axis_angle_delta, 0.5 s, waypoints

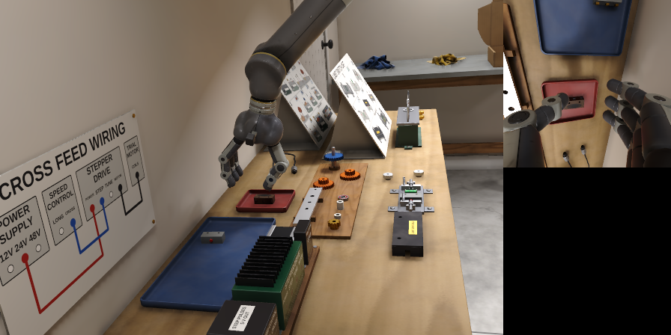R 776 95 90, 27 5 -96, 88 39 27, 60, tips 0 -43 176, 30 41 178, 0 41 178, -30 41 178. Base. Camera -36 990 520, 64 -70 -32, -76 -64 -11

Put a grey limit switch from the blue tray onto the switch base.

position: -2.6 15.8 -0.7; rotation: 0.56 0.04 0.83 3.2; gripper: 6.1; thumb: 0.0 0.0 0.0; index: 0.0 0.0 0.0; middle: 0.0 0.0 0.0; ring: 0.0 0.0 0.0
base: 0.0 0.0 0.0
